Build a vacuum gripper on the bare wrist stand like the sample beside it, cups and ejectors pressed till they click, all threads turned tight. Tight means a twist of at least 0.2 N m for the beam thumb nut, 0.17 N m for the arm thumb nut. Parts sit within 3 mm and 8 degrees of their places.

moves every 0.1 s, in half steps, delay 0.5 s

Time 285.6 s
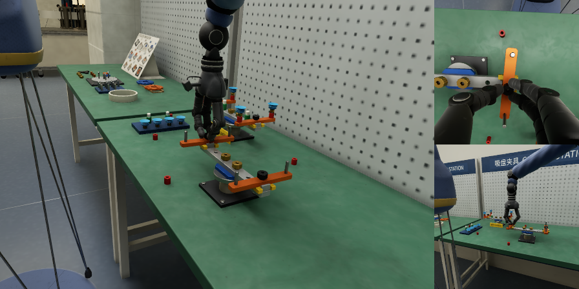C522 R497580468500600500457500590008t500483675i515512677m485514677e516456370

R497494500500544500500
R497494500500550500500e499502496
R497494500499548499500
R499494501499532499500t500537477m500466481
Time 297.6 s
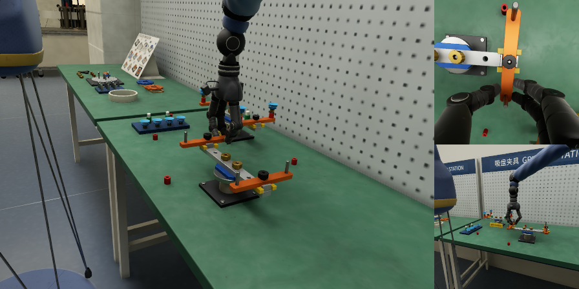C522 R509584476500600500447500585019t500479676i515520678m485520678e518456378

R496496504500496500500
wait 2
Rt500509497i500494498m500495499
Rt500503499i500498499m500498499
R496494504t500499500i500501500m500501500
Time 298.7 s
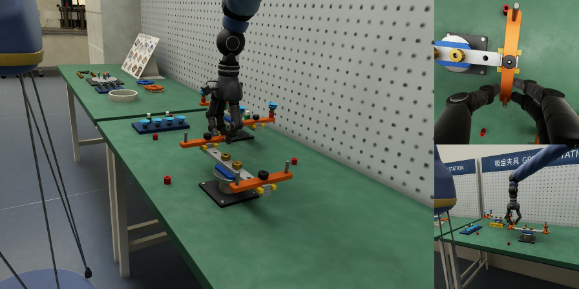C522 R509584476500600499445500584021t500477677i515520678m485519677e519455379

R469484479
R461490476m500502501
R460494475
R465496478500498500500
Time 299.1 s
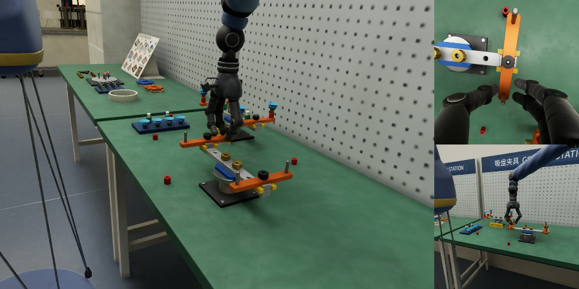C522 R508581476500600500445500583028t500473676i515525678m485524677e519454378

R475498485500484500500e493498481
R485500493500466500500
R492500500499442499500
R497498503499420499500e500496500
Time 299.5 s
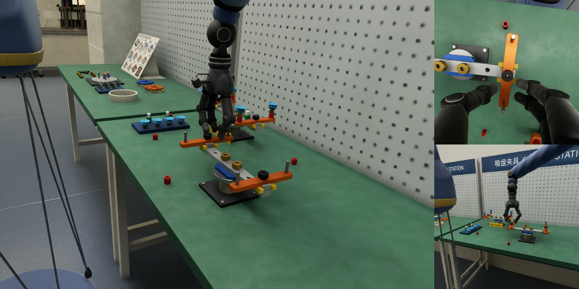C522 R501578472500600500445500583034t500471676i515527678m485527678e517453374

R499498501499422501500
R499498501499440501500
R497500500500464500500
hold
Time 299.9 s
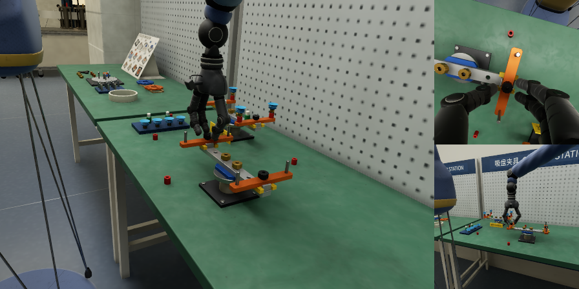C522 R497579469500600500430500572034t500471676i515527678m485528678e516453371

hold
R499496501t500501501i500499501m500497500
Rt500504501i500496501m500494500
Rt500505500
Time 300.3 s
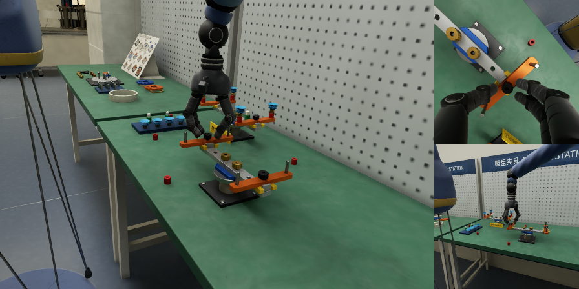C522 R497579469500600500404500529034t500471676i515527678m485528678e516453372

Rt500506500i500494500m500494500
Rt500506500i500494500m500494500
Rt500505500i500494500m500494500
Rt500506500i500494500m500494500
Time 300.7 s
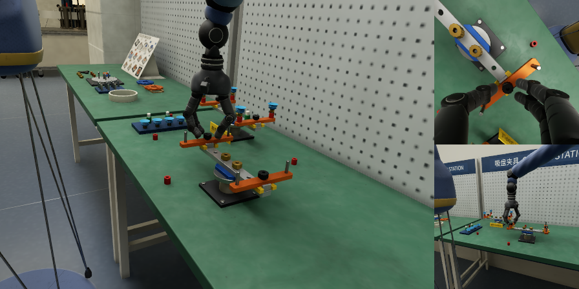C522 R497579469500600500403500526033t500471677i515527678m485526678e516453371

Rt500506500i500498500m500494500
R497498500500504500500t500500499i500499499m500494499
R497498500500522500500t500507497i500492497m500495498e499498499
R497498500500542500500t500522490i500481493m500485493
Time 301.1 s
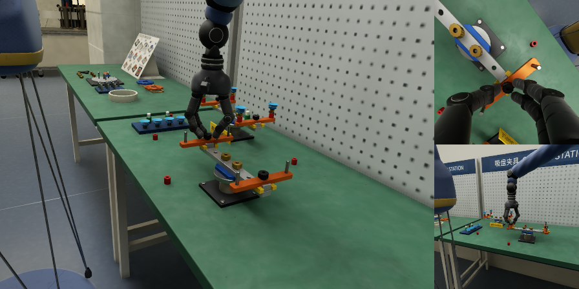C522 R497579469500600500403500526018t500479677i515520679m485519679e516453371

R497498500500564500500t500532483i500474488m500476488
R497498500501580499500t500531483i500474488
R497498500501586499500t500534480i500472486m500474486
R496498501500586500500t500537478i500469484m500470484
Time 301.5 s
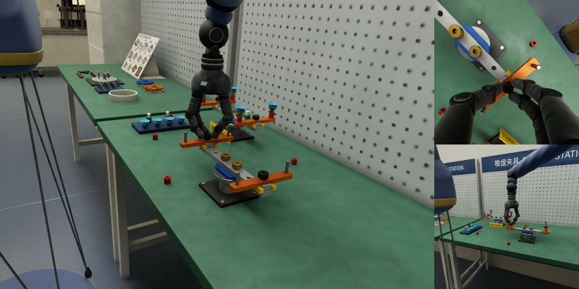C522 R497579469500600500404500529014t500480677i515519679m485515679e516453371

R496498501500582500500t500540475i500466482m500467482
R496500501500574500500t500538477i500466482
R496504498501558501500t500531480i500469483m500473484e497498494
R497504500501540501500m500472484
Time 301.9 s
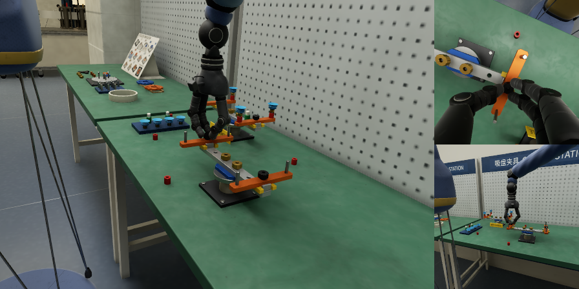C522 R497579468501600500431500572009t500483676i515516678m485513678e516454371

R496504501501520501500
hold
hold
Rt500530481i500470484m500473485
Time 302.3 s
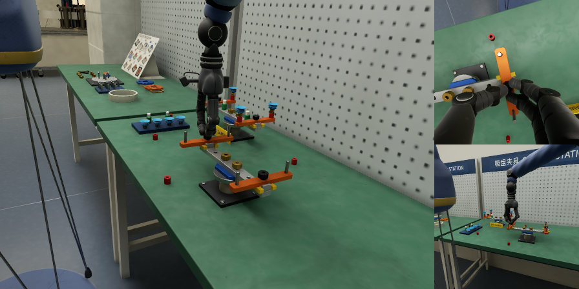C522 R497578468501600499482501598000t500491672i515514677m485509676e516456370

R496504501500498500500t500517490i500481490m500485491
Rt500494501i500502498m500506499
R497504503500496500500t500478505i500516501m500520502
R496504501501492501500t500475505i500519502m500524503
R496502498501486501500t500473506
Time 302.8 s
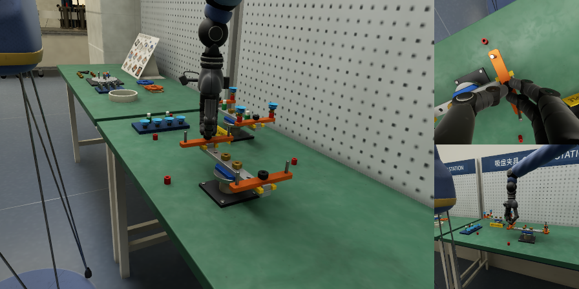C522 R497578468500600500495500600000t500491672i515514677m485509676e516455371

R497500500500472500500t500486502i500506500m500507500
R497494503501458499500t500498500i500501500m500501500e499494499
R496494504500448500500t500504500m500499500
R498494504500450500500
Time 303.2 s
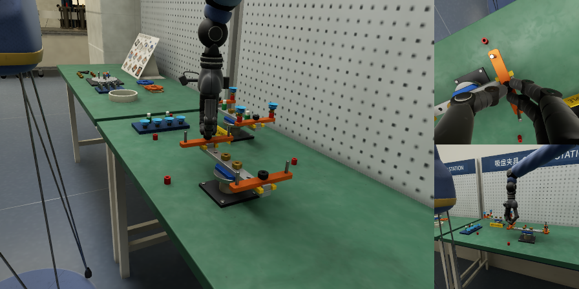C522 R497578469501600499494501600005t500489671i515517676m485515676e516455371

R510496510500468500500
R525496518
R538498525
R543502528e507496519
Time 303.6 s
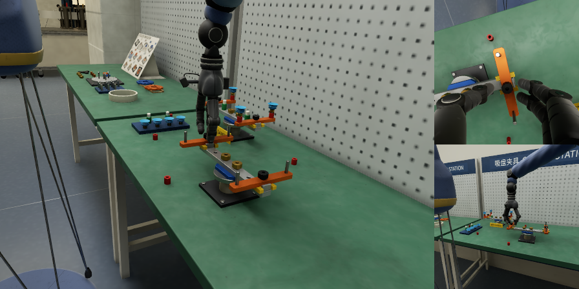C522 R497579469500600500474500597045t500464677i515531678m485531678e516454371

R538504528
R529508522
R517512515
R505516509
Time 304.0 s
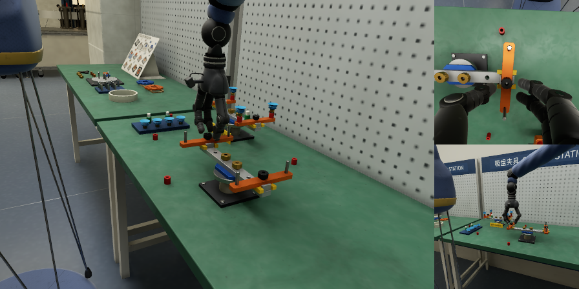C522 R500578471500600500451500587041t500468677i515531678m485531678e517454372

R498512504
R499508501
hold
hold
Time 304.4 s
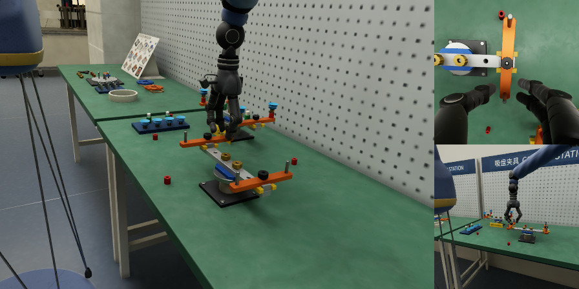C522 R509580476500600500451500587040t500468677i515531678m485531678e518453377

R496498501
hold
hold
hold
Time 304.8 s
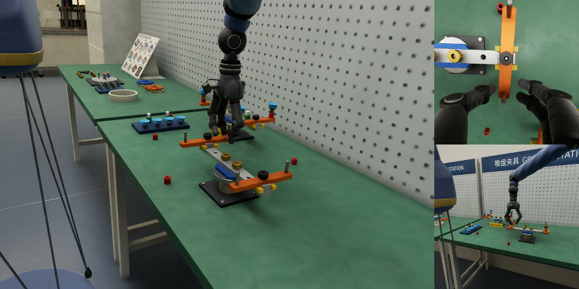C522 R510583477500600500451500587040t500468677i515531678m485531678e519455379

R496496504
R494496506
R494498508
R494498508
hold
Rt500501499
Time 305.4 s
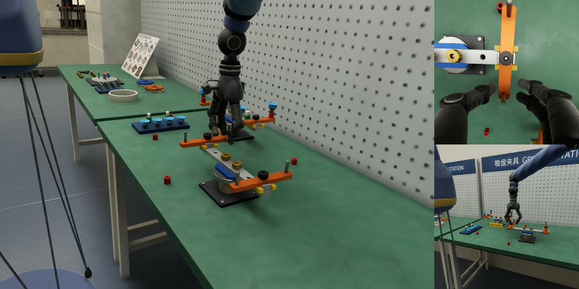C522 R510583477500600500451500587040t500468677i515531678m485531678e519456379

hold
Rt500502499
hold
hold
